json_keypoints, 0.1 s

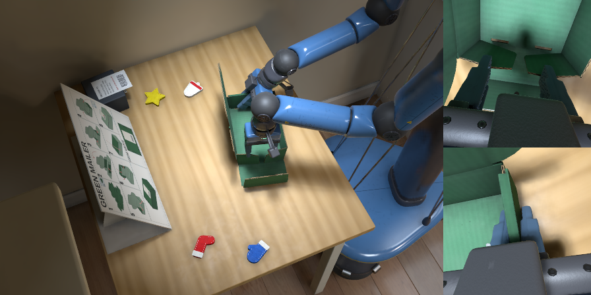R 524 -111 26, 58 1 -82, 1 -100 0, 14. L 498 103 80, 2 0 -100, -100 0 -2, 63. Base. Camera 656 898 1468, -3 -51 -86, -99 11 -3
{"right": {"points": [455.0, -111.3, 123.8, 524.3, -93.5, 25.9, 524.6, -127.6, 25.9]}, "left": {"points": [495.1, 103.1, 200.4, 456.8, 103.2, 79.4, 539.2, 103.2, 81.4]}, "base": [0.0, 0.0, 0.000]}

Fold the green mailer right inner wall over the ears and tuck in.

{"right": {"points": [455.5, -110.5, 122.5, 528.0, -94.5, 27.0, 528.3, -124.8, 27.0]}, "left": {"points": [497.0, 104.7, 185.8, 454.1, 104.6, 66.0, 539.2, 104.6, 65.7]}, "base": [0.2, -0.1, -0.001]}
